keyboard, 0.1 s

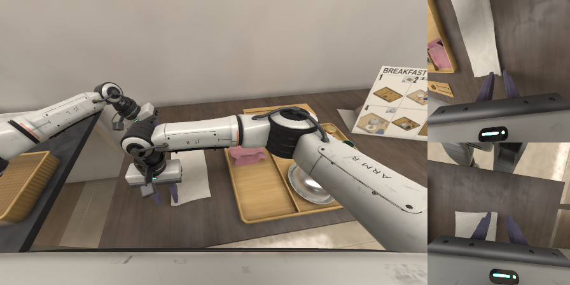R -153 485 145, 0 98 -18, -99 -3 -13, 44. L -211 484 408, 44 89 6, -89 45 -11, 26. Base. Head 0 52. Camera 1360, 0 78 62, 100 0 0

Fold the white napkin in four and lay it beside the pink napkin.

R> d1 r8 x1 L> a1 r8 w1 j2
